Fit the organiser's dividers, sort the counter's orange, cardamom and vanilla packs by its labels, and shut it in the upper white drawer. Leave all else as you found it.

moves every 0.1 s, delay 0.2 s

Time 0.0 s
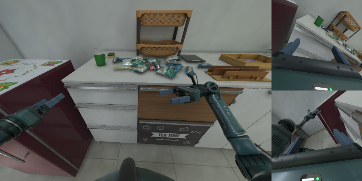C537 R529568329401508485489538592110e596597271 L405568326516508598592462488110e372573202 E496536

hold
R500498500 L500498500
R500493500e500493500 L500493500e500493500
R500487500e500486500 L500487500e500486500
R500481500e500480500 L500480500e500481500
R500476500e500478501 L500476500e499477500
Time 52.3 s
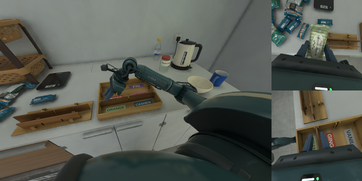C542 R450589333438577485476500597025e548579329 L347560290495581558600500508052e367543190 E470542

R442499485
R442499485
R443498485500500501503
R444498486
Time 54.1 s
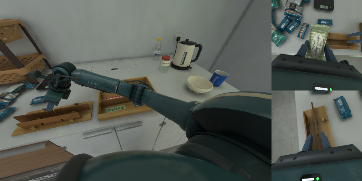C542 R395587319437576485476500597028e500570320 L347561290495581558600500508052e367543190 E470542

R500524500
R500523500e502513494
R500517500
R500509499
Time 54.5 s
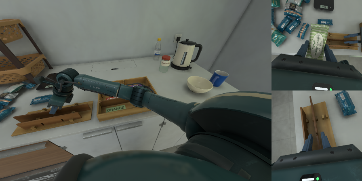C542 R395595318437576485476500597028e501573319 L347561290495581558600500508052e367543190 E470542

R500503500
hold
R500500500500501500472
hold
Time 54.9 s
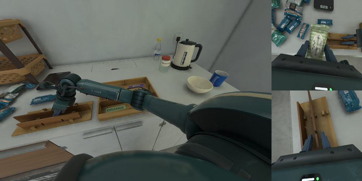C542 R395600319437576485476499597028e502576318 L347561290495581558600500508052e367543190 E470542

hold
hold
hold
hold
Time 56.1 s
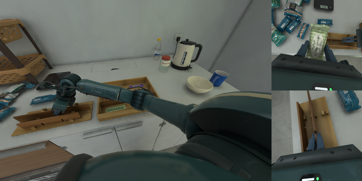C542 R395599318437576485477500597005e502575318 L347561290495581558600500508052e367543190 E470542

R509467505
R519472509
R533480517
R543487522500499499500
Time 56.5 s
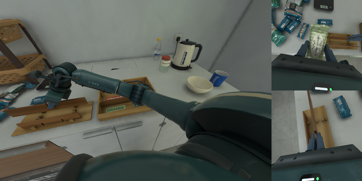C542 R396586319437577486477499597005e501569321 L347561290495581559600500508052e367543190 E470542

R549492525e538507516
R550493525e538508513
R550493525500500499500
R550494526
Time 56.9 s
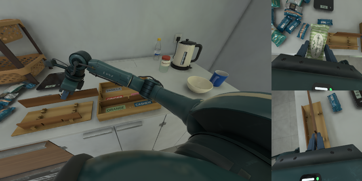C542 R413579327438577486476499597005e514570328 L347561290495581559600500508052e367543190 E470542

R550496526
R550498526
R550500525500500499500
R550502525
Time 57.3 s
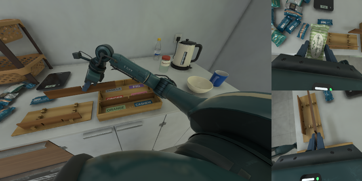C542 R434576338438577486477499597005e531572332 L347561290495581559600500508052e367543190 E470542

R550504525
R550505526501499499500
R549506525
R548507525500500499500e534501492
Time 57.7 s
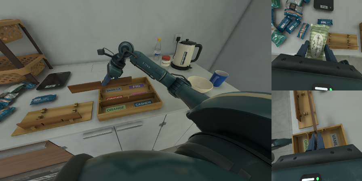C542 R455577348439578486477499597005e550572333 L347561290495581559600500508052e367543190 E470542

R546507524
R540508521
R525511513
R510514505
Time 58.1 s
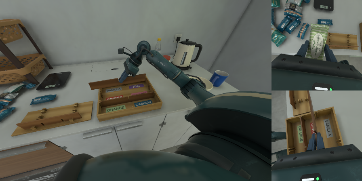C542 R478580360440578486476499597005e567571329 L347561290495581559600500508052e367543190 E470542

R502510501
hold
hold
hold
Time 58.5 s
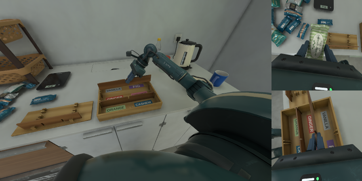C542 R483584362440579486476499597005e570572328 L347561290495581558600500508052e367543190 E470542

hold
R500503500
R500506501
R500508501500500499500
R500508500
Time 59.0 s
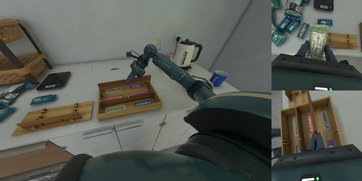C542 R483585362440579486476499597005e570572328 L347561290495581558600500508052e367543190 E470542

R498506499
R496504499500500501500
R496504499
R499507500500500502500
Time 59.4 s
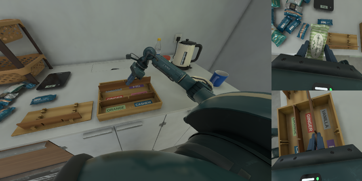C542 R482588362440579486476499597005e569574327 L347561290495581558600500508052e367543190 E470542

R501511500499500503500
R502513500
R502509500500500501500
hold
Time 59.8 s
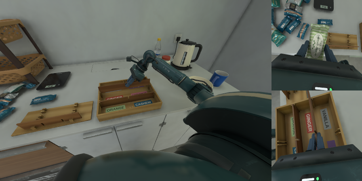C542 R482592362438577486476499597005e571576325 L347561290495581558600500508052e367543190 E470542

R500500500
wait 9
R500505500
R501510500
R501514500
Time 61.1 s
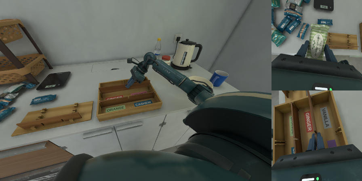C542 R482593362438577486476499597005e571576325 L347561290495581558600500508052e367543190 E470542

R501514501
R501512500
R501508500
R501505500
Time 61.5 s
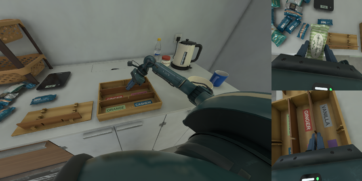C542 R482598362438577486476499597005e572578324 L347561290495581558600500508052e367543190 E470542

R501504501500500500517
hold
R500502500
hold
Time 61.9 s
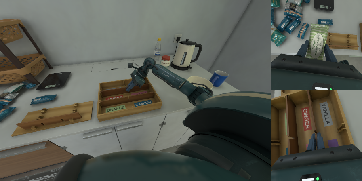C542 R482601362438577486476499597015e572579323 L347561290495581559600500508052e367543190 E470542

R499498500
R500490500
R499482500
R496474497
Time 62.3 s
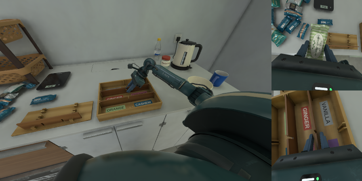C542 R482601362438577486476499597022e572578324 L347561290495581558600500508052e367543190 E470542

R488472492
R471481481
R455492471
R446498466
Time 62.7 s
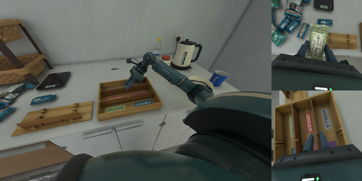C542 R480591361437577486476498597022e570576326 L347561290495581558600500508052e367543190 E470542

R445498465500500500503e459510505
R446498465
R446498465
R446498466
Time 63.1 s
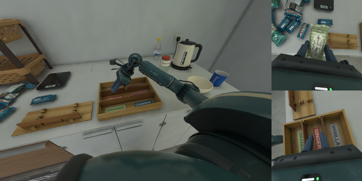C542 R459589348438577486476499597025e556578329 L347561290495581558600500508052e367543190 E470542

R446498465
R446498465
R446498465499500500500
R446498466e449497487
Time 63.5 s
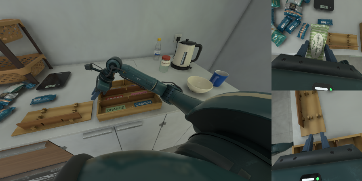C542 R436588333438577486476499597025e536579329 L347560290495581558600500508052e367543190 E470542

R446498466500500500503
R447499466
R450498468
R458498473500500501500
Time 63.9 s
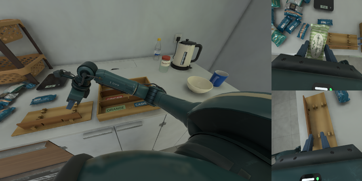C542 R413588319438577485476500597028e515578324 L347561290495581558600500508052e367543190 E470542

R468499480
R483500490
hold
hold
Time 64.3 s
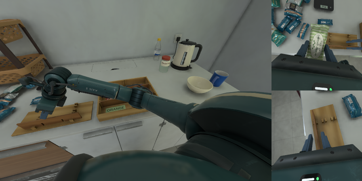C542 R394588307438577485476500597028e497572317 L347561290495581558600500508052e367543190 E470542

hold
R500500500
hold
hold
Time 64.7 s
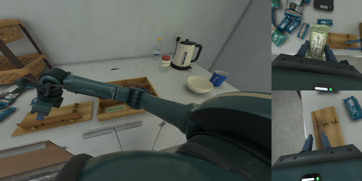C542 R393587307437577485476500597028e498572317 L347561290495581558600500508052e367543190 E470542

R500503500
R500507500
R500512500
R500517500
R500519500
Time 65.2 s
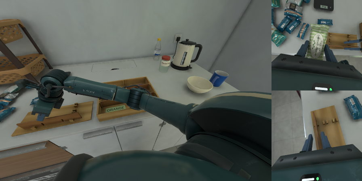C542 R393590307437577485476500597028e498574316 L347561290495581558600500508052e367543190 E470542

R500519500
R500517500
R500514500
R500508500501500501500
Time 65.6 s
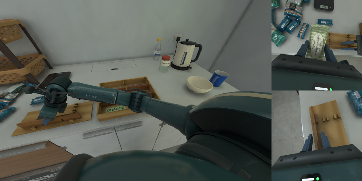C542 R393598307438577485476500597028e499577315 L347561290495581558600500508052e367543190 E470542

R500504500
Re500504498
R500500500500501500472
R500499500
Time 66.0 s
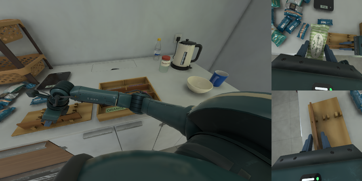C542 R393600307437576485476499597028e500579315 L347561290495581558600500508052e367543190 E470542

hold
hold
hold
hold
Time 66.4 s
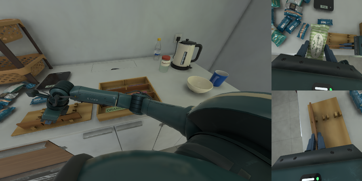C542 R393600307437576486477499597006e500579315 L347560290495581558600500508052e367543190 E470542

hold
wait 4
R500490500
R500479500
R500468500
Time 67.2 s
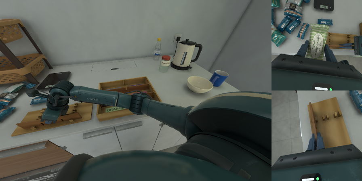C542 R393600307437576486477499597005e500579315 L347560290495581558600500508052e367543190 E470542

R503463501500501499500
R514465508500507499500
R527473516500514500500
R541482525499521500500e529508516
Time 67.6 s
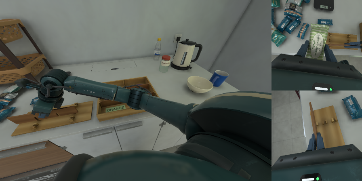C542 R395584308437577489481499598005e499572318 L347561290495581559600500508052e367543190 E470542

R550488529499525499500e534511515
R553491531499528499500
R554491532500529499500
R555493532500528499500
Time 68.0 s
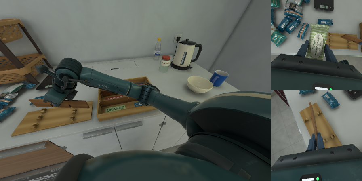C542 R415578319436576510515500599005e513575325 L347560290495581559600500508052e367543190 E470542

R556495532500528499500
R556498532499529499500e539491515
R557501532499529499500e544480518
R558505532500529499500e547476516
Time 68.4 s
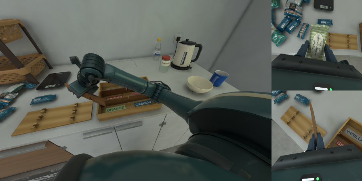C542 R435575330444577532549500587005e524576328 L347560290495581559600500508052e367543190 E470542

R558507531500528499500e545477511
R558508530499528499500e545475508
R557508529499528499500e543475505
R555509528499528499500e538478501
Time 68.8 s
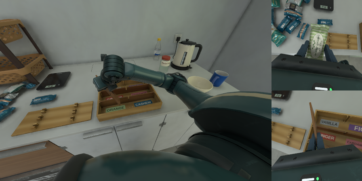C542 R460577343462577551580500560005e543568335 L347561290495581559600500508052e367543190 E470542

R550509524500526499500e533481499
R533512515500517499500e522489498
R514514507
R503511502
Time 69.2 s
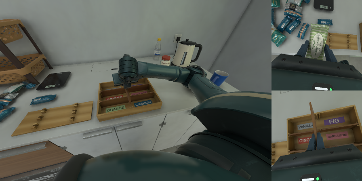C542 R483582354485578561597500524005e562558335 L347561290495581559600500508052e367543190 E470542

R500504500
hold
hold
hold
hold
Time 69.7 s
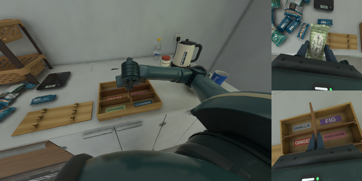C542 R483585355486578561597499523005e563559335 L347561290495581558600500508052e367543190 E470542

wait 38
R499502499498500500500
R498505499497499500500
R498507500
R500507501
R500505502
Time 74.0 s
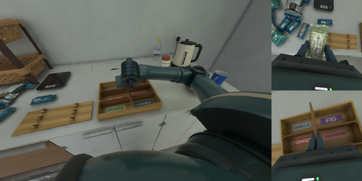C542 R483586354485579559597500524005e563559335 L347561290495581558600500508052e367543190 E470542

R499504504
R499505503501500501500
R500507500503500501500
R501511498504500501500
